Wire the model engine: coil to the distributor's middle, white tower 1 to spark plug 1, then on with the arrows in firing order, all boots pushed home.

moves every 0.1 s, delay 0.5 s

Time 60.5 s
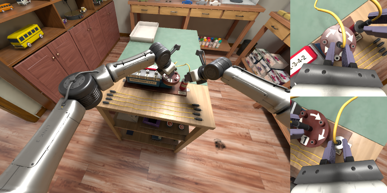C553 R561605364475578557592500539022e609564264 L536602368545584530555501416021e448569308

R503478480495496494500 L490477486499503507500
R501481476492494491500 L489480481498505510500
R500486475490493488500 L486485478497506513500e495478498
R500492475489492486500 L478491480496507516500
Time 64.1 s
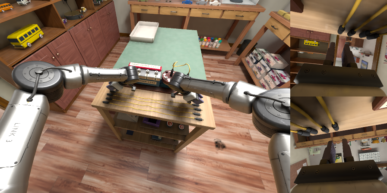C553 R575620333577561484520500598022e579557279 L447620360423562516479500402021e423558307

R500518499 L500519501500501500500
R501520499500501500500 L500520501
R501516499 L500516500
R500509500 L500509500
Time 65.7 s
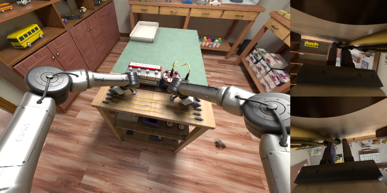C553 R575628333577562483521500598014e578562280 L447629360423561517478500402012e425563308

hold
R498495500501501501500 L501496500501500498500
R496489500503502503500 L503490499501499496500
R491481502506504507500 L506482498501497492500
R487476502508506510500 L509477498502495488500
R484475503510507513500e510482494 L510476498503494485500
R482478503511508514500e509483494 L509477497503493484500
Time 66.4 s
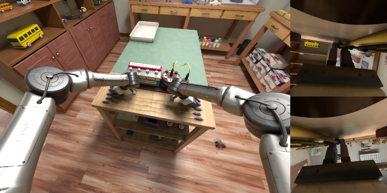C553 R575628333577562483522500598012e578561280 L447628360423562517478500402012e425563308

R481479503511509515500 L509479496503493483500
R481481502511508515500 L509481497503493482500
R481481503512508514500 L509481497503493482500
R481481503512509514500 L509481497503493482500
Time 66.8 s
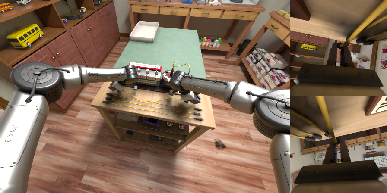C553 R570619334567573486529492595012e582555278 L450620359433573515485506401012e420558306

R480481503511509514500 L508481497503493482500
R480480503511508515500 L509480498503493482500e483493493
R480481505512508515500 L509481499503493483500e485492493
R481481507512509514500 L510481500503493483500e486496494
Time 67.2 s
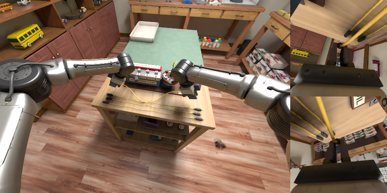C553 R563611335551586491541485590012e585551276 L454612358450585513496512401012e414555305

R482483511511509514500 L511483504503493482500
R482484516511508515500 L512483510504493482500
R483485520512508515500e501498499 L513485515504493482500
R483484522512508514500 L515485517503493482500
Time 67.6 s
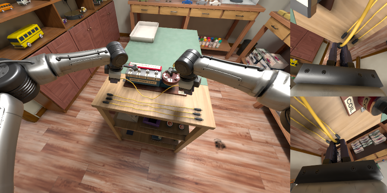C553 R553602337529596503557480580012e591547272 L458603357474596513511516402012e405552302

R483484522512508514500 L515486518503493482500
R483485522512508514500 L515485519504493482500
R483485523512509514500 L515485519504493482500
R482485523512508514500 L515485518503493483500
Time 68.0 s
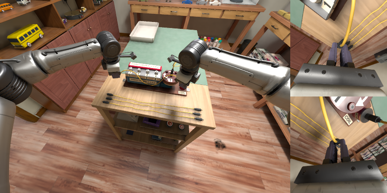C553 R546595343509598517571482568012e592546271 L463596360498599516525516405012e401552300

R483486522512508515500 L515485518503493483500
R484490521512508514500 L515486518504493482500e501503501
R487502517511508513500 L513495515504493482500
R490517512509507511500e506513500 L510504511504494484500
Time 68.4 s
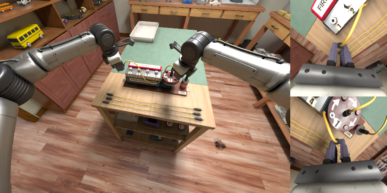C553 R540589351495595531580485558012e592547271 L468590367519596521537513408012e401554301

R495528505507505509500e509514499 L506516506502495487500
R498531501505503506500e509516499 L503522502502497491500
R500525500 L501520501501498495500
R500514500501500501500 L500511500
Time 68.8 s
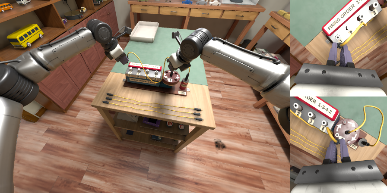C553 R532585361480585550590495544012e591550273 L475585375542586529550505413012e402557301

R500505501 L500505501
hold
hold
hold
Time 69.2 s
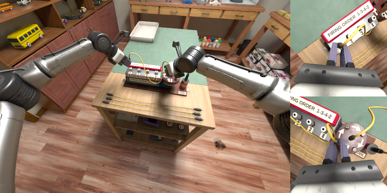C553 R531597362475579557592500539012e594556273 L477592377552579534555500416012e399564301

hold
R501502499 L500501500
R501505498 L500503500
R501506498 L500505499
R500506499 L500506499
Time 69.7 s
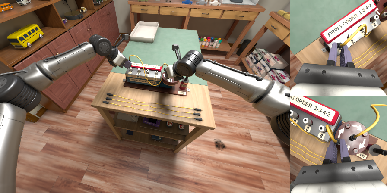C553 R531598362475578557592500540012e594557273 L477594377552578534555500416012e398564301

R500505499500500499500 L499506499
R500506499 L499506499499500501500
R500510498498500499500 L499509498
R500514496497500499500 L499513497498500502500
R501518495496500498500 L499518495498500503500
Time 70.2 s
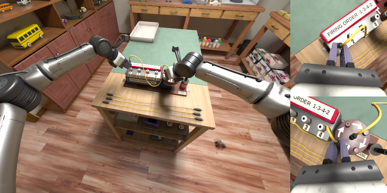C553 R531600362475578557592500539012e595558273 L477595377552578534555500416012e398565301

R501521494 L498519494497500504500
R501521493 L498516494
hold
hold
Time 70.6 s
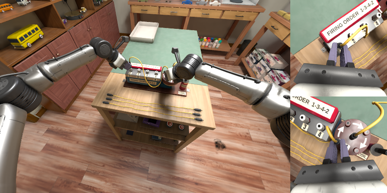C553 R531601361475578557592500540012e595559272 L477597377552578534555500416012e398566300

R501513495497500499500 L499513496498500502500
R500509497498500499500 L499509498
R500505499499500499500 L499506499499500501500
R500502500 L499502500
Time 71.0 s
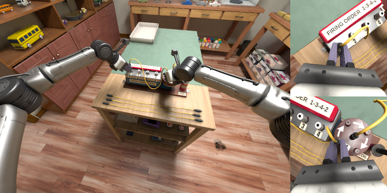C553 R531603361475578557592500540012e595560271 L477598376551579534555500416012e397567300

R500500500499500500500 L500500500500499500500
R500499501500500500500 L500499501
R500498501 L500498501500500500500
hold
